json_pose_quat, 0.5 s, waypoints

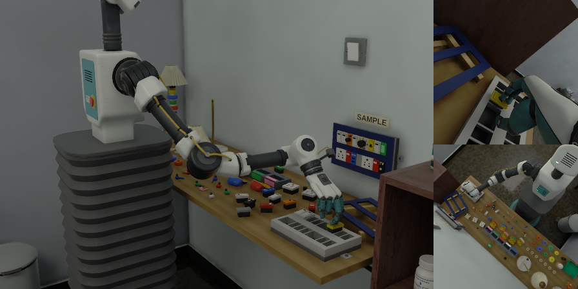R 419 -632 77, 0 0 -100, 4 -100 0, 31, tips 15 23 124, 24 70 125, 6 70 126, -10 40 66, -22 39 59. Base. Camera -558 -1602 682, 50 83 -27, 86 -52 -1
{"arm": {"position": [0.419, -0.632, 0.077], "rotation": [0.001, 1.000, 0.019, -0.001], "gripper": 0.031, "thumb": [0.015, 0.023, 0.124], "index": [0.024, 0.070, 0.125], "middle": [0.006, 0.070, 0.126], "ring": [-0.010, 0.040, 0.066], "little": [-0.022, 0.039, 0.059]}, "base": [0.000, 0.000, 0.000]}

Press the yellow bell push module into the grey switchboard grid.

{"arm": {"position": [0.417, -0.631, 0.050], "rotation": [0.000, 1.000, 0.019, 0.000], "gripper": 0.032, "thumb": [0.015, 0.023, 0.125], "ring": [-0.010, 0.040, 0.065], "little": [-0.021, 0.039, 0.060]}}
